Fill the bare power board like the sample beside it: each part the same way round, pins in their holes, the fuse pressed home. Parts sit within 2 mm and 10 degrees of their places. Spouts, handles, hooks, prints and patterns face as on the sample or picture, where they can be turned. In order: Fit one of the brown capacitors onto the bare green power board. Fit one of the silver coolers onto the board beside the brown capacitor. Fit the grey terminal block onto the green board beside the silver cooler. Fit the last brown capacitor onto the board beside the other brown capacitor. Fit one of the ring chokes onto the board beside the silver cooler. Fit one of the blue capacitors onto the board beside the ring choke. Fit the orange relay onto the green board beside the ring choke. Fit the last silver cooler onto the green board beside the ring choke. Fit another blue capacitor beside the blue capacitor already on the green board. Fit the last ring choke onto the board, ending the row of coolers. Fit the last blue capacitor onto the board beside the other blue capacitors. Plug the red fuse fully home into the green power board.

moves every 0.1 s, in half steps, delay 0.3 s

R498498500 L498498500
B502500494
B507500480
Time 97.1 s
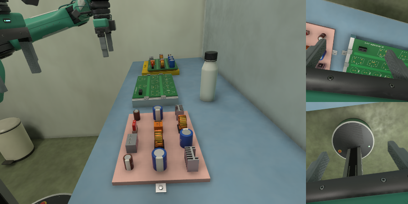C528 R425528335500600501507501400110e422486243 L451535427499600500493500600110e396494500

R499500498 B514500462
B519499447
B522499440
B521499441
B518499451
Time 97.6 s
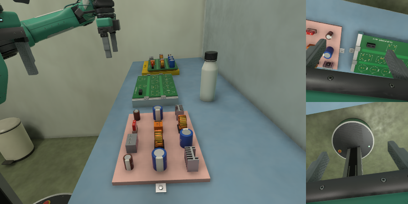C528 R426527328501600500500500400110e419486238 L459535418499600500501500600110e407494496

B512499466
hold
hold
hold
hold
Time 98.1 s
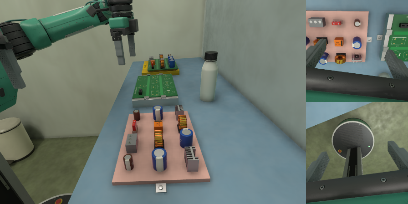C528 R429528309500600501483501401110e404486222 L476535392499600501518499598110e440493478

hold
hold
hold
hold
hold
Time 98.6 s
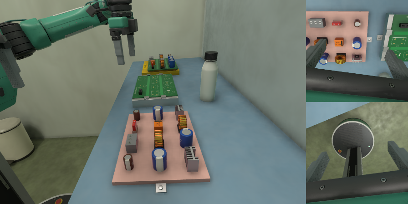C528 R429528310500600500483501401110e404486222 L476535393499600501518500598110e440494477

L496498500
L498498500500500500460
R492500488 L498508500500490500460
R480498470 L498522500500472500460
R470498450 L498538500500448500461
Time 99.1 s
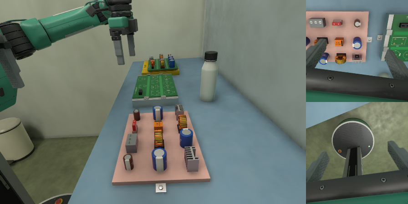C528 R428527310500600500483501401110e404486222 L475535393499600501517500598109e440494477

R462498434 L498550498500426500500
R462498436 L498562498500412500500e502516502
R470498450 L500566500500406498500e502516502
R482498472 L502566502500404498500e502518504
R492498490 L502566504500404500500e504522502
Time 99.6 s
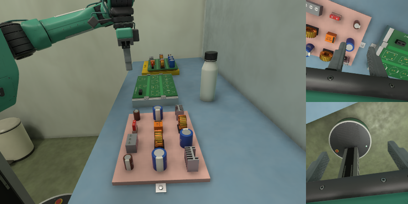C528 R423527299501600501483501401110e395489214 L476544393499600501475499597039e440496478

L502572502500404500500e506526500
L500578502500404500500e506524498
L498582500500414500500
L498586500500426498500
L498578500500450498500
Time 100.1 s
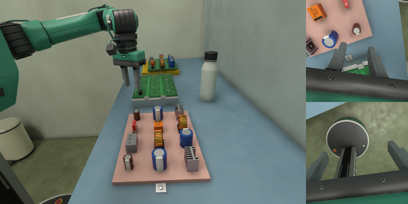C528 R420528294501600501483501401110e387492209 L476561393499600501414499552039e441501479

L498562502
L500534500
L498512500
hold
hold
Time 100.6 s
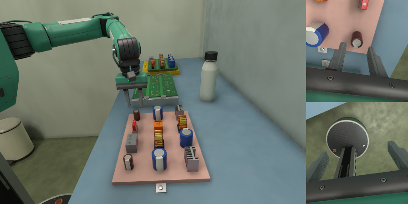C528 R420527294501600500483501401110e387492209 L476582394499600501400499500039e443509478

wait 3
R496498500
hold
hold
L498500500
L498518500
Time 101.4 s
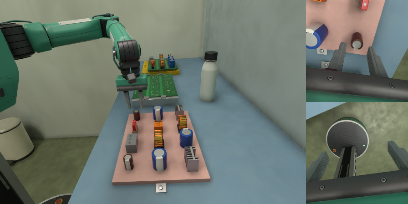C528 R420527294501600500483501401110e387492209 L476583394500600501400500500039e443510478

L498536500498498502500
L498544502
L498538502
L498526500
L498514500500500498461
L498506500
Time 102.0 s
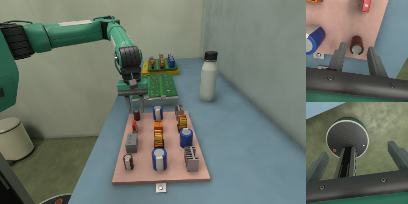C528 R420527294501600500483501401110e387492209 L476589394499600500400499500039e443513477

hold
hold
L498498500
L498484500e502490496
L500470502e500482500
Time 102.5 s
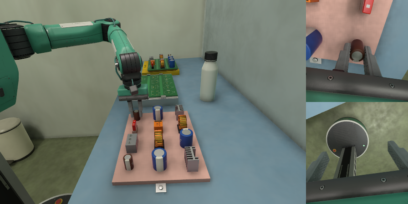C528 R419527294501600500483501401110e387492209 L476593394499600500400499500024e443515477

L504460514500494500500
L508460530500482500500
L518464558500458500500
L525468582500432500500
L529474596500418500500
L533476600500412500500e454494546
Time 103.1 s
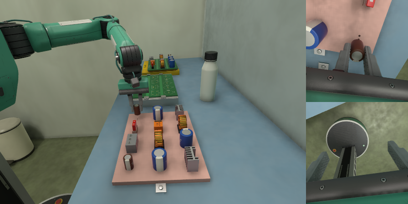C528 R419527294501600500483501401110e387491209 L478587396499600500400499494024e441511480

L533480598500412500500e454494544
L533484598500412500500e458500538
L533486600500412500500e462502532
L531490600502412500500e464498528
L533488602502412498500
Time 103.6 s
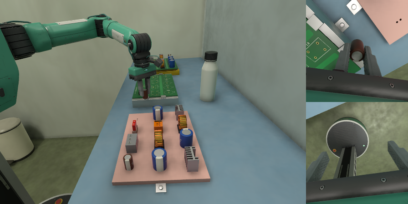C528 R419528294501600500483501401110e387492209 L485581418499600500423499436024e429510493

L533488600502412498500
L533490598500412500500
L531492598500412500500
L531492598500412500500
L531492600502412500500e494498504
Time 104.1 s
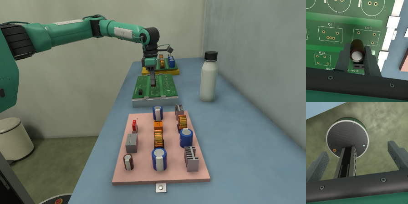C528 R420527294501600500483501401110e387492209 L495578447500600500501500400024e419510500

L533494600502412500500e502494498
L533496598502412500500e504498496
L533500598500410500500e510502492
L531500596500414500500e518500488
L529506590502426500500
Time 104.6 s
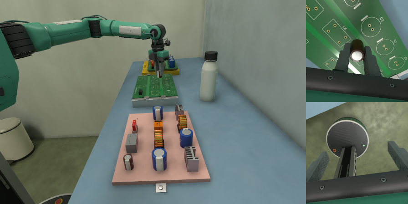C528 R420527294501600500483500401110e387491209 L504576473499600500572501431024e416510502

L525512576502440500500
L518518554502466498500
L510520532502488498500
L502512514
hold
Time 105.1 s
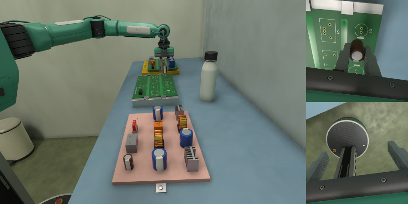C528 R420527294501600500483500401110e387492209 L512578498498600500600502495024e420511500

hold
hold
hold
hold
hold
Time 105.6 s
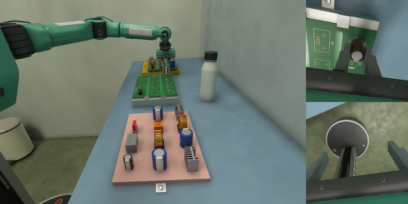C528 R420527294501600500483500401110e387492209 L514581502499600501600501500024e421512499

L496496496
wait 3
L496504494
L494508490
L494506492
hold
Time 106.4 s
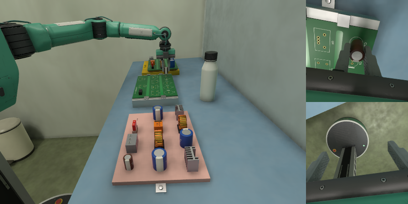C528 R420527294501600500483500401110e387492209 L513582502499600501600501500024e421512499

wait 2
L498498500
L498500500
L498504500
L498506498
L498508498
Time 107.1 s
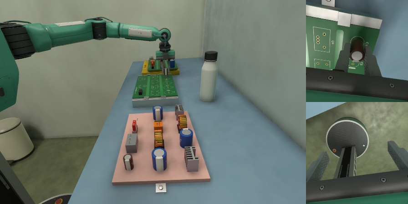C528 R420527294501600500483500401110e387492209 L513583501499600501600501500024e421513499

L498506498
L498502498
hold
hold
L498500498500500500513
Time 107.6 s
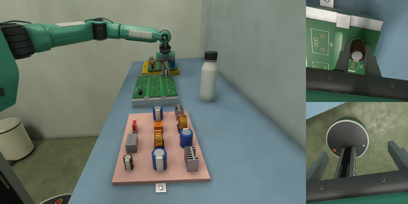C528 R420527294501600500483500401110e387492209 L513585501499600501600501500024e422514499

hold
hold
hold
L496488498
L496472498
L498458492
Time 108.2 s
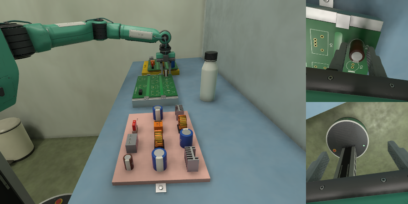C528 R420527294500600500483500401110e387492209 L513586501499600501600501500037e422514498

L498450482
L498450460
L500452428
L505462402e520482484
L505474390e524482480
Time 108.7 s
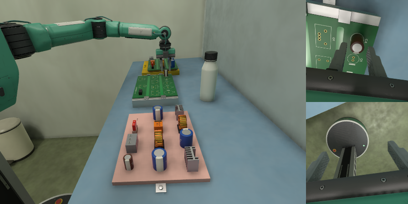C528 R420527294501600500483500401110e387492209 L513579500499600501600501500037e421512499

L505484386
L505490386498500500500
L505498386498500500509
L503502388
L503504384
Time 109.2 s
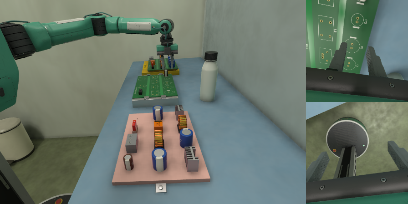C528 R420527294501600500483500401110e387492209 L515571476499600501600501500037e425508496

L505504384
L505504384e546492450
L505506386
L505508388
L505512386
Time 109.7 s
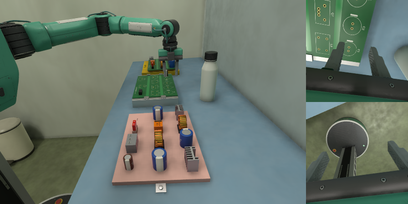C528 R420527294501600500483500401110e387492209 L517572446499600501600501500046e434508488

L505512388
L505516388
L505520394
L503524402e538510430
L501526424e532508438
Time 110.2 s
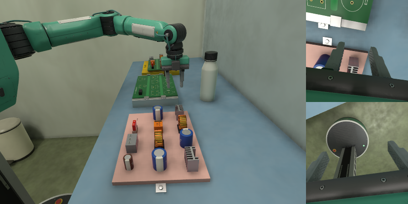C528 R420527294501600500483500401110e387492209 L519575420499600501600501500046e446507473

L500528448
L500522474
L500510492
hold
hold
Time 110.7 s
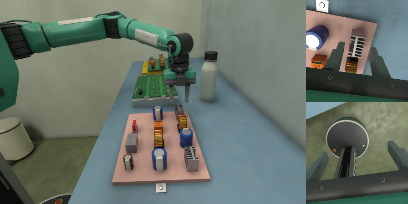C528 R420528294501600500483501401110e387492209 L520581396499600501600501500046e454509458

hold
hold
hold
L496500504
hold
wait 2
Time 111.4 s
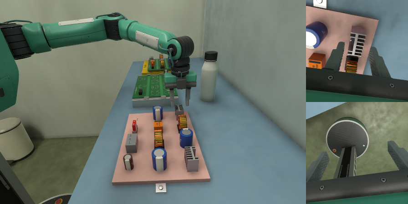C528 R420527294501600500483501401110e387492209 L520583393500600501600500500046e455510457

L500518500500502500500
L500536500
L500544500
L500534500
L498524502
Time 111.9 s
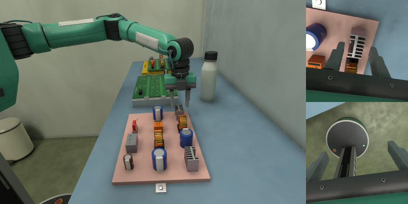C528 R419527294501600500483501401110e387492209 L520586394499600501600501499046e455511457

L496514502
hold
L498500500
hold
L498498500500500500460
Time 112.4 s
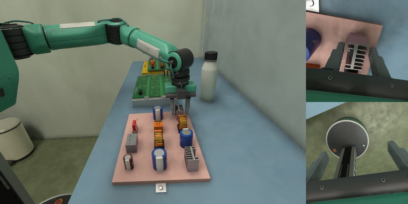C528 R420527294501600500483501401110e387492209 L520594394499600501600501499046e455515456

L498498500500500500460
L498498500500500500460
L498498502500500500475
hold
hold
L498490500
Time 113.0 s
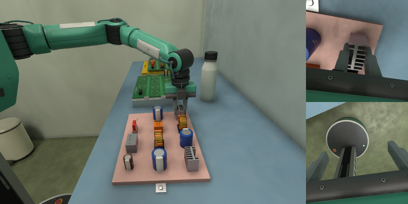C528 R420527294501600500483501401110e387492209 L521594394499600501600501499025e456515456

L498476500
L496462508
L492454522
L486454548
L479460576
L475468598
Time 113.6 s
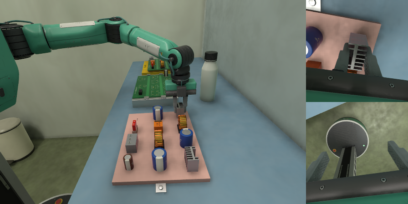C528 R420527294501600500483501401110e387492209 L521590394499600501600501499025e455513457

L473474606
L473480608
L473484608e448490568
L471488608
L471488608
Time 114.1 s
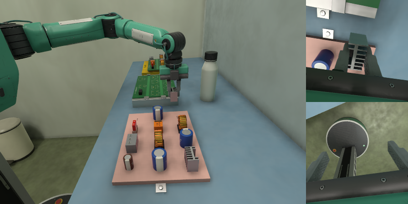C528 R419527294501600500483501401110e387492209 L516581414499600501600501499025e446509473

L471490608
L473492610
L473494608
L473494608
L473494608
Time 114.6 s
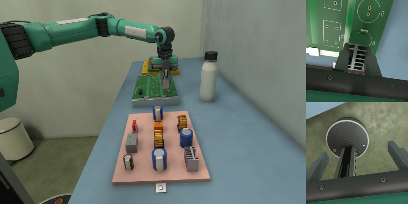C528 R420527294501600500483501401110e387492209 L509578442499600501600501499025e431509491

L473496608e450504534
L471500610e452500530
L471502608
L473506602
L477512592
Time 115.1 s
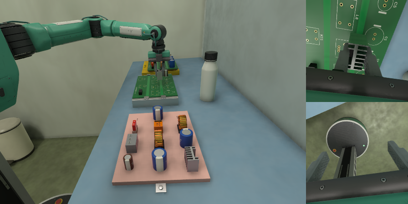C528 R420527294501600500483500401110e387492209 L502577471499600500600501499025e416511502

L482518572500498500500
L486522548
L492518524
hold
L496500500
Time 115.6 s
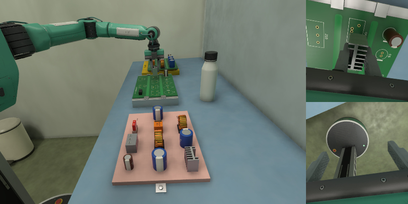C528 R420527294501600500483500401110e387492209 L496580496499600500600501500025e405513508

hold
hold
L498496498
hold
L498494496
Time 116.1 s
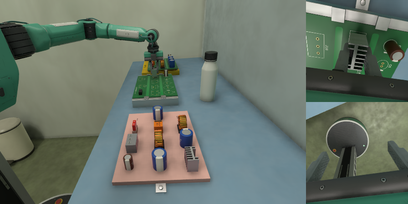C528 R420527294501600500483500401110e387492209 L495583499499600500600501500025e404513509

L498494494
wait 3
L498498500
L498502500500502500500
L498506498
L498510498
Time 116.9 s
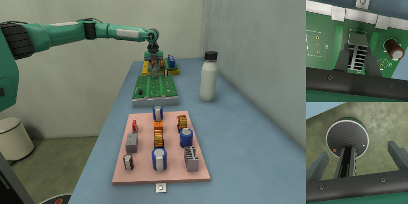C528 R420527294501600500483500401110e387492209 L496583499499600500600501500025e404513509

L498510498
L496508498
hold
hold
hold
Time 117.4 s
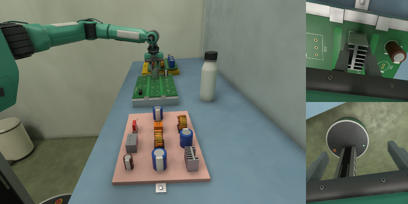C528 R420527294501600500483500401110e387492209 L496585499499600500600501499025e405514508

L498500498500500500513
hold
L498498498
hold
L498488498
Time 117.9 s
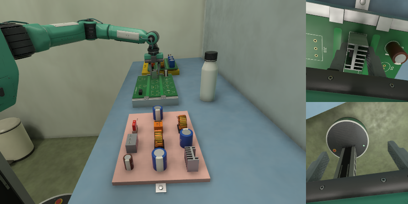C528 R420527294501600500483500401110e387492209 L496586499499600500600501499038e405514508

L498474498
L496456496
L496440492
L494426478500506500500
L490418456500520500500
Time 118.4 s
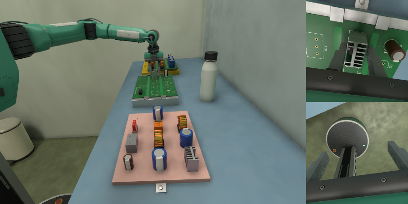C528 R420527294501600500483500401110e387492209 L496583499499600500600501499038e405514508

L488422430500540498500
L485436410500556500500e510484494
L483454396500566500508e520482490
L485470390500570500500e522482488
L483484386500572500500
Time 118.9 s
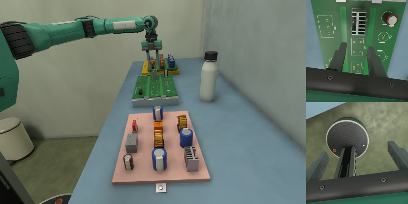C528 R420527294501600500483500401110e387492209 L494565488500600500598500480038e403511509

L483492386500574500500
L481498386500574500500
L483504384500574500500
L483508386500572500500
L483510386500572500500
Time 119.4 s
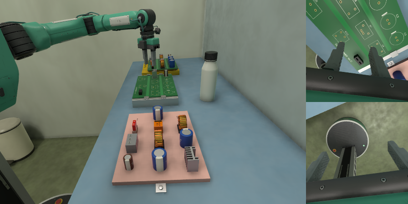C528 R420527294500600500483500401110e387492209 L491560460500600501565501424046e409508506

L483514386498572500500e556490460
L483516388498572500500e558486454
L483518388500572500500
L483518388500572500500
L483518388498572500500
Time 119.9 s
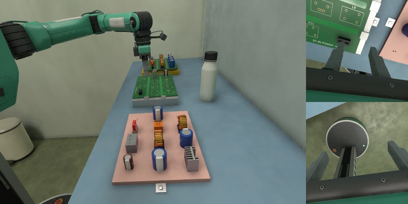C528 R420527294501600500483500401110e387492209 L487563430500600500505500400046e421506498

L483520390498572500500
L481522388500572500500
L481524390500572500500e563502422
L483524390498572500500e559502418
L483524390498572500500
